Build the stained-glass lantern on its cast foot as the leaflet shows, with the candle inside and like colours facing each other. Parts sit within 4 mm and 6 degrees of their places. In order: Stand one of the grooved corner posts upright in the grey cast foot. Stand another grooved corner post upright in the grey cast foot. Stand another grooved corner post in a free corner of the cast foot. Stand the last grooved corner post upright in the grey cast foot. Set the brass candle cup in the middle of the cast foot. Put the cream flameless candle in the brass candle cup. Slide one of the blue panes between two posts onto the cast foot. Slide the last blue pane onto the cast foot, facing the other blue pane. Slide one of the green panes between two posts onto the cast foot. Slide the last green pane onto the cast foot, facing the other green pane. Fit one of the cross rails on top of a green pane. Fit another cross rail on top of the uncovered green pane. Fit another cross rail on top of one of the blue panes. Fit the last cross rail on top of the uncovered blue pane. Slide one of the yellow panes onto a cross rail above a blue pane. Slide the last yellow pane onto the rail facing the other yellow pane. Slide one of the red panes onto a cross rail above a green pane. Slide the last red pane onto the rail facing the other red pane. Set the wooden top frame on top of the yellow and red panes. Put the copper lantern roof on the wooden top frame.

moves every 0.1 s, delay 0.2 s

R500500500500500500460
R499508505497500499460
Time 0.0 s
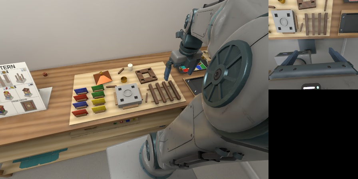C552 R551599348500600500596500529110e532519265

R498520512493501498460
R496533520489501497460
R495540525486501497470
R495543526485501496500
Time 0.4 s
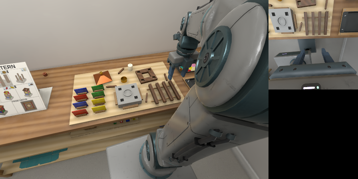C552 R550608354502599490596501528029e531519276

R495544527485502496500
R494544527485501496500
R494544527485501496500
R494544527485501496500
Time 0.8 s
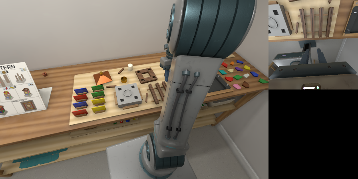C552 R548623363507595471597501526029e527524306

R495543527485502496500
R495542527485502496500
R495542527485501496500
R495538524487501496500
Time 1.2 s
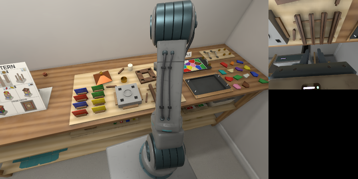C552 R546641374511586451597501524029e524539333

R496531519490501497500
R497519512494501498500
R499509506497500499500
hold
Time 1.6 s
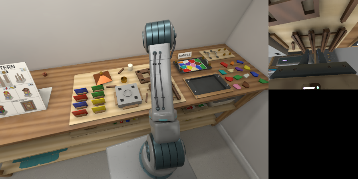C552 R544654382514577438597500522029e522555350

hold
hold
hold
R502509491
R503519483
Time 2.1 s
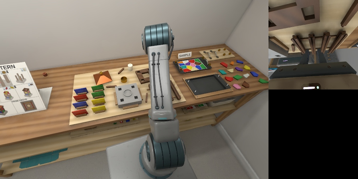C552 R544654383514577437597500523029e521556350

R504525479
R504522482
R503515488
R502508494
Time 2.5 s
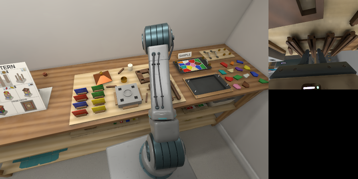C552 R545662376514577437597500523029e522557351

R500503498
R500501499
hold
R500500500500500500480
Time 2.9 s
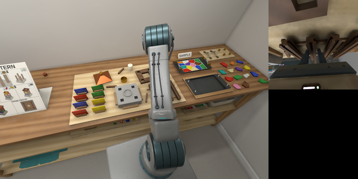C552 R546665374514577438597500523029e522557351

hold
hold
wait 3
R498483500501499502500
R495469500502497503500
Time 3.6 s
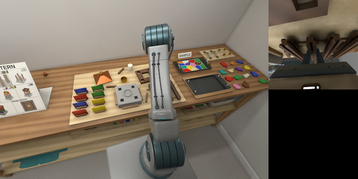C552 R546665374514577438597500523019e522557351

R489468500505494507500
R482480501507491511500
R478487502508489513500
R477489502508489514500
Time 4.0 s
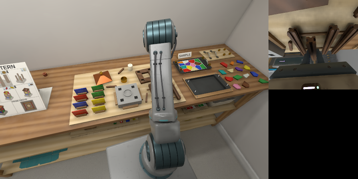C552 R543655374513580442596506528019e522548343

R477490502509489514500
R478491502509489514500
R477490501509489514500
R477490501508488514500
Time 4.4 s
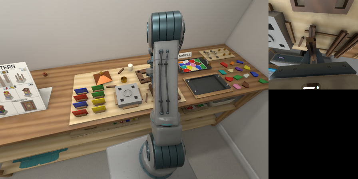C552 R534651375505588454588519544019e524540335

R476490501508488514500
R477490502509489514500
R477490502509489514500
R477489501508489514500
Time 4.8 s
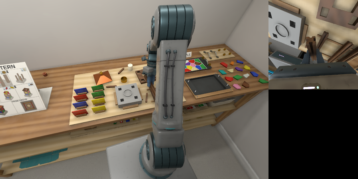C552 R524647375494593464574528561019e527535328

R476489501508488514500
R476489501509489513500
R476489501509489513500
R477489501509489514500
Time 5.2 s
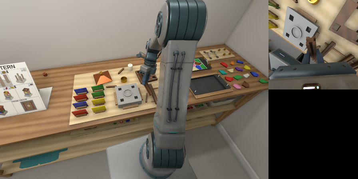C552 R513642376479594474555533577019e529531322

R477489501508488514500
R477488500508488514500
R476488500508489514500
R476488500509489514500
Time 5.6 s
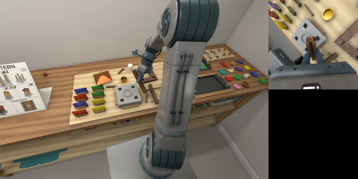C552 R505638376467592480538532587019e531529319

R476488500509489514500
R476488500508488514500
R477488500508489514500
R477488500508489514500
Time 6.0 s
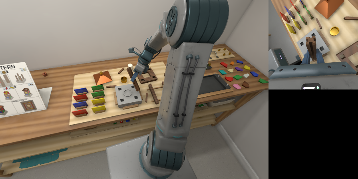C552 R496633376453587485518526595019e533528316

R477487499509489514500
R476487499509488514500
R476487499508488514500
R477489499508489514500
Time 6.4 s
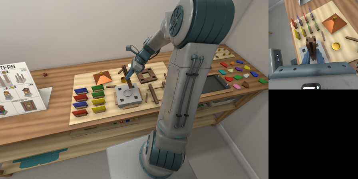C552 R486628376439578486498516599019e535528316

R478499499508490513500
R481510499507491512500
R488520499504494508500e504512521
R495523500502497503500
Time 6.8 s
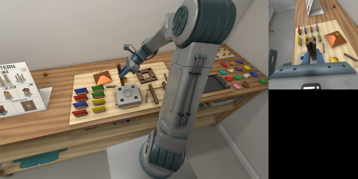C552 R477626375428567484481503598019e538531321

R499516499
R500507500
R501501500500500500500
R500500500
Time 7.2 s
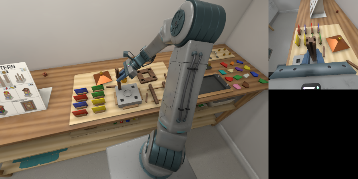C552 R475633375425564483477500597019e538534326

hold
R500501500
R500505500
R500508500
R500508500
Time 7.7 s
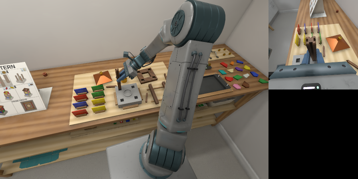C552 R475634375425564483477500597019e539534326

R500509500
R500512500
R500515500
R500515500
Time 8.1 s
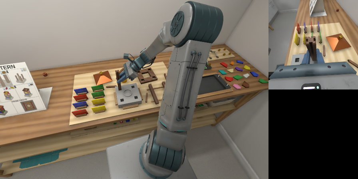C552 R475637375425564483477500597019e539536329

R500511499
hold
R500501500
hold
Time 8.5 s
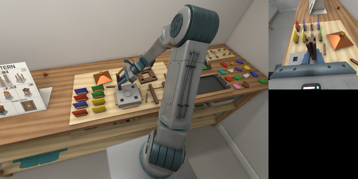C552 R475643375425564483477500597019e540539332

hold
R500500500500500500510
hold
hold
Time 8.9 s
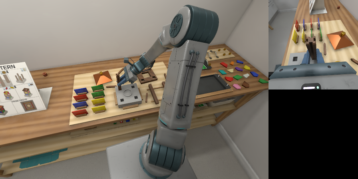C552 R475643375425564483477500597022e540539332

hold
hold
hold
hold
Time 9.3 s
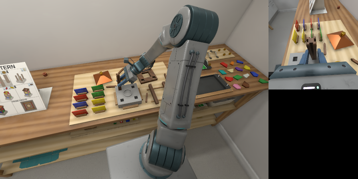C552 R475643375425564483477500597029e540539332

hold
hold
hold
hold
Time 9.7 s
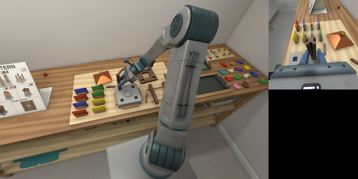C552 R475643375425564483477500597029e540539332

hold
hold
R513490503
R527479506499501499500
R542473509498504497500
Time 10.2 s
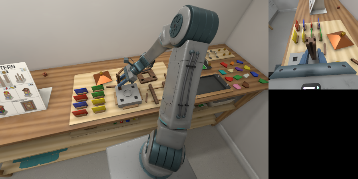C552 R475643375425564482477500597029e540538331

R546476510496507494500
R544486509494509491500
R538496507493511489500
R532505505492513487500
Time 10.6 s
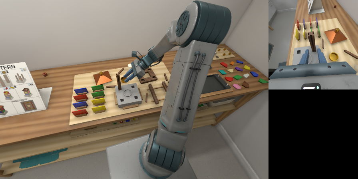C552 R491633379428568485484504599029e542533323

R529508504492513487500
R528509504492513487500
R528509504492513487500
R527510504492513487500
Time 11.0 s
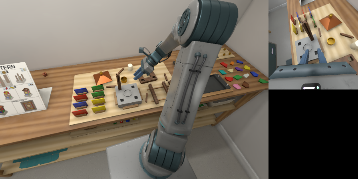C552 R504634381438578489503516599029e541531321

R527509503492513487500
R527509504492513487500
R528509503492513487500
R528509503492513487500
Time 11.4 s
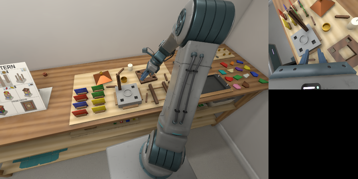C552 R515638382451587490524525594029e539531321

R528508503492513487500
R528508503492513487500
R527508502492513487500
R528508502492513487500
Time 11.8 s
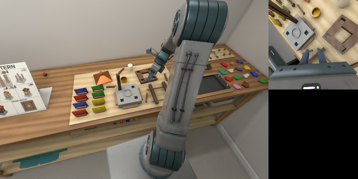C552 R526642384465593487545529584029e537533324

R528508502492513487500
R528508502492513487500
R527508502492513487500
R527507502493513487500
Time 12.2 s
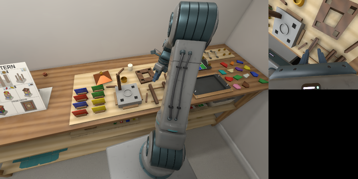C552 R539645385481596481567527569029e535535328

R528507502492513487500
R528507502492513487500
R528508502492512487500
R527507501492512487500
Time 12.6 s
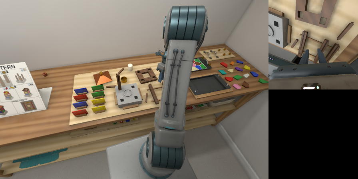C552 R549648386492596474581522555029e533540334

R527506501492513487500
R527507501492513487500
R526507501493512488500
R522505501494511490500
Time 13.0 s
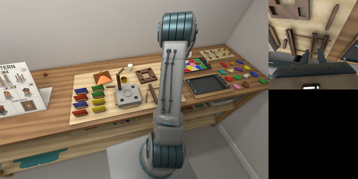C552 R560651386503593464592511537029e532546342

R517504501495509492500
R510502500497505495500
hold
hold
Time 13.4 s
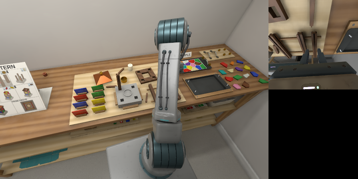C552 R568653387509589455597501523029e532552347

R500500500
hold
R501506497
R502517491
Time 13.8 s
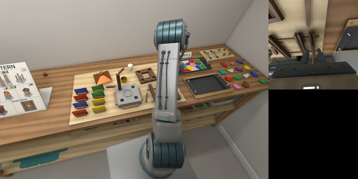C552 R568653387510589455597501523029e532552347

R503526486
R503528485
R502522488
R501513493
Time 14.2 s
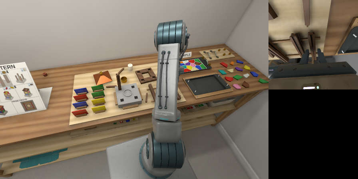C552 R569661382510589455597501523029e532554348

R500506497
hold
hold
hold
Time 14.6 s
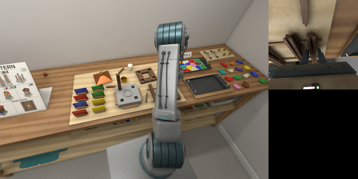C552 R570665380510589455597501523029e533554349

R500499500499500500480
hold
hold
hold
hold
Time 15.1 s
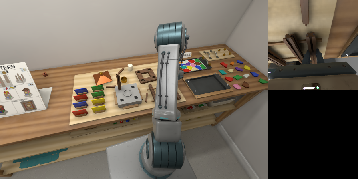C552 R570665380510588454597501523019e533555349

hold
R499483500501499500500
R497467499502498501500
R488460497504495506500
R479466494505492510500
R473477494507490513500
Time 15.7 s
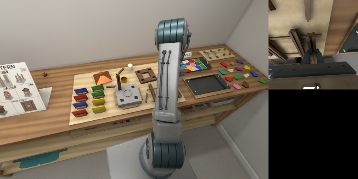C552 R568655380509590457596503526019e532548343

R471486493508489513500
R470491492509489514500
R470492493509489514500
R470492492509489514500
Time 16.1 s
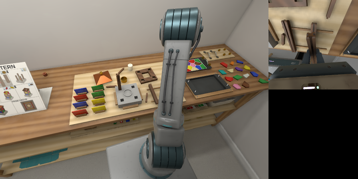C552 R556648377498595468590516541019e533538332

R470492492508488514500
R470491492508488514500
R470491493508488514500
R470491492509489514500
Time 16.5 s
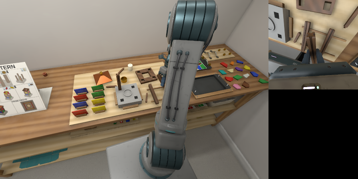C552 R544645374484596478578526557019e535532322

R470491492509489514500
R470491492509489514500
R470491492508488514500
R470491492508488514500
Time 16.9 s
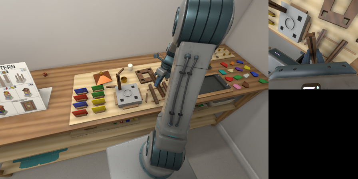C552 R532641371469594486562531572019e536528315

R469490491508488515500
R470490491509489515500
R470490491509489514500
R470490491508489514500
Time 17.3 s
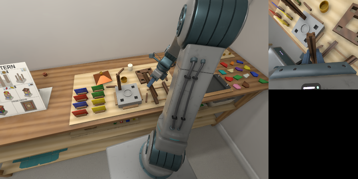C552 R520637367453588490542532585019e537526310

R469489491508488514500
R470489491508488514500
R470489490509488514500
R471490490509489514500
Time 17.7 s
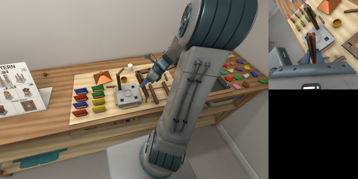C552 R508633363439578491522528594019e537525307

R471490490508489514500
R471489490508488514500
R470489490508488514500
R470489489509488514500
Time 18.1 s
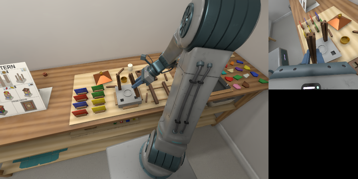C552 R496629359426566489502519598019e537525307

R471491489509489514500
R473498490508489514500e499506515
R475508491507490513500
R483520494505493509500
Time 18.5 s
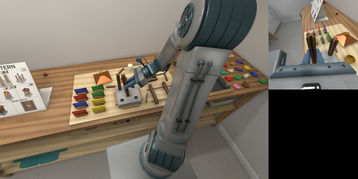C552 R485626355417553483484505599019e537526310

R492525497
R499519499
hold
hold
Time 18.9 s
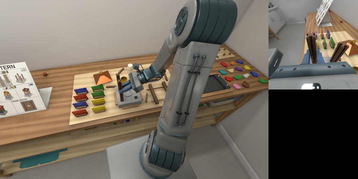C552 R480634353414547480477499597019e539531320

hold
R500500500
R500502500
R500505500
R500509500
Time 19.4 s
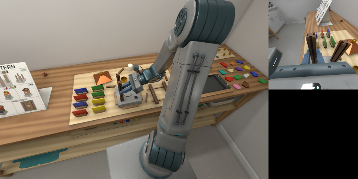C552 R480634353414547480477499597019e539531321

R500513500
R500515500
R500516500
R500513500500499500500
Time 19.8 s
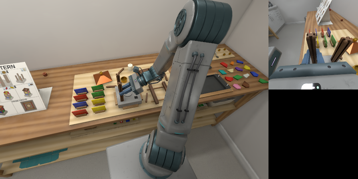C552 R480639353414547480477499597019e540534325

hold
hold
hold
R501500500500500500510
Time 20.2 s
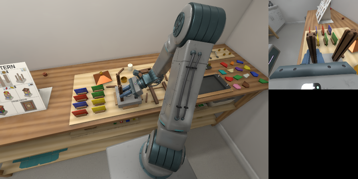C552 R480642353414547480477499597019e541536328

hold
R500500500
hold
hold
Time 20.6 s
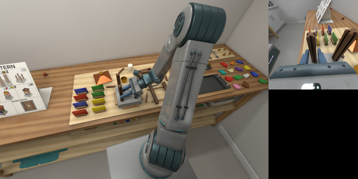C552 R480642353414547480477499597029e541536328

hold
hold
hold
hold
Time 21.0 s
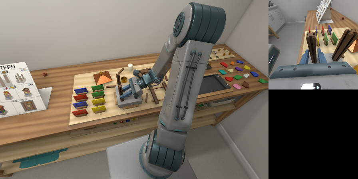C552 R480642353414547480477499597029e541536328

hold
hold
hold
R516492504500501500500
